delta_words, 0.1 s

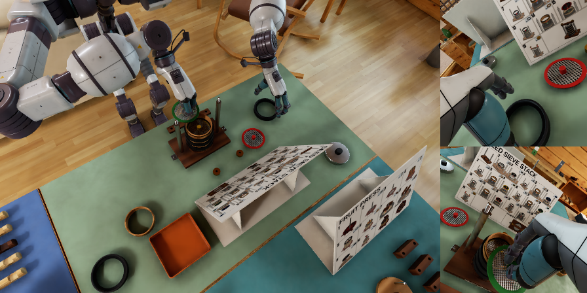R -87 739 542, -1 100 0, 53 1 -85, 3, tips 21 46 153, 34 66 154, 9 73 154. L 255 877 677, -1 100 0, -66 -1 75, 119, tips 21 14 151, 33 -130 153, 9 -130 154. Base. Camera 937, 4 89 46, 100 -5 0

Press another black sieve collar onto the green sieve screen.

R right 37 near 24 ccw 1 tipright 1 close 3t501514496i498494498m499492497 L right 0 tipaway 0t501501500i500500500m500500500 B500500500
